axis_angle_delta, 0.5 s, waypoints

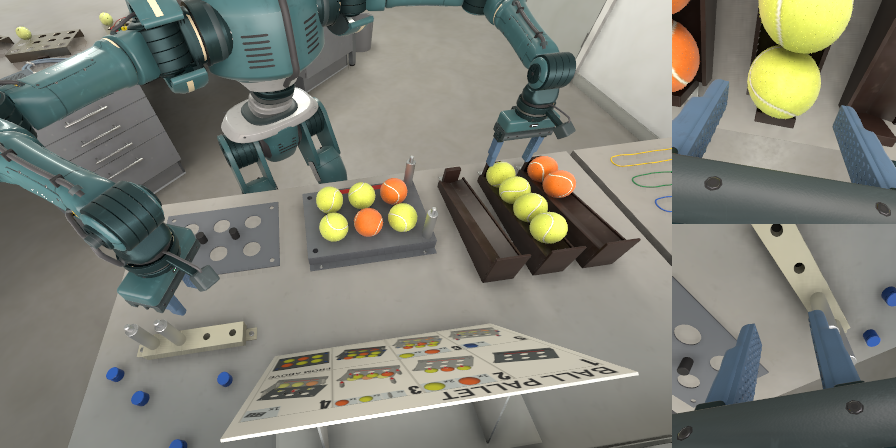R 449 -402 163, -8 -9 -99, 69 -72 0, 37. L 521 349 102, 0 -1 -100, -45 -89 1, 79. Base. Camera 791 -307 626, -53 31 -79, 57 82 -6

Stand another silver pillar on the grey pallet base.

right position: -1.3 -6.5 -2.2; rotation: -0.66 0.63 -0.41 1.7
left position: 0.0 0.0 0.0
base: 0.0 0.0 0.0
